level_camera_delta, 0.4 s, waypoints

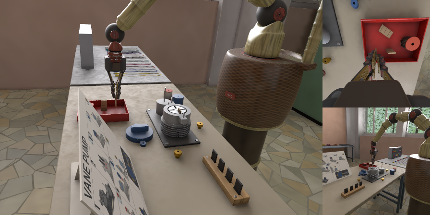R -185 429 1019, 0 100 -1, -96 0 -29, 4. Base. Camera 515, 3 43 90, 100 -7 0

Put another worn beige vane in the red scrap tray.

R501520499500502501512 B500499500
